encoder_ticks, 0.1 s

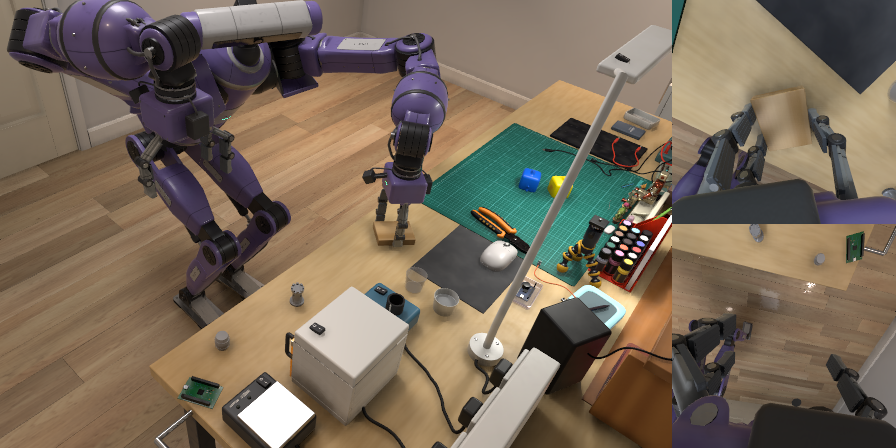R joints 64 135 -9 94 130 -102 13, 491 -426 270, 0 0 -100, 0 -100 0, 128. L joints 143 51 -96 84 -73 81 -71, 687 6 22, 0 0 -100, 75 -66 0, 69. Torso joints 173. Camera 1178 -887 856, -46 62 -64, 75 65 9
2780,3579,1945,3112,3526,890,2198,128,3673,2629,961,3001,1213,2972,1240,69,173

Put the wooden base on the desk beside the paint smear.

2783,3579,1942,3113,3525,890,2198,128,3690,2626,950,2996,1229,2974,1225,60,174
